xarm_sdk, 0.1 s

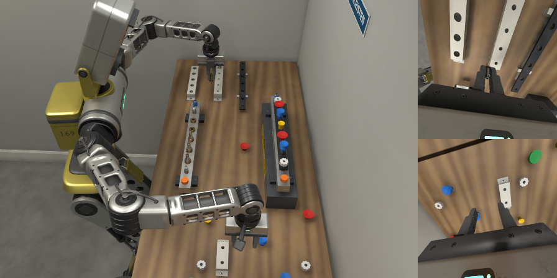R 469 -458 132, 0 0 -100, -99 11 0, 46. L 424 368 104, 0 1 -100, 99 -12 0, 10. Base. Camera 354 -1013 1113, 3 70 -71, 100 -5 -2
right.set_servo_cartesian([468.7, -458.0, 132.1, 179.9, 0.3, -96.6])
right.set_gripper_position(357)
left.set_servo_cartesian([424.3, 368.0, 104.4, 179.9, -0.3, 83.4])
left.set_gripper_position(79)
base.move(0.0, 0.0, 0.0)

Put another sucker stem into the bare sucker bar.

right.set_servo_cartesian([468.5, -457.9, 132.2, 179.9, 0.3, -96.6])
left.set_servo_cartesian([406.4, 314.0, 107.4, 180.1, 0.0, 83.4])
left.set_gripper_position(2)
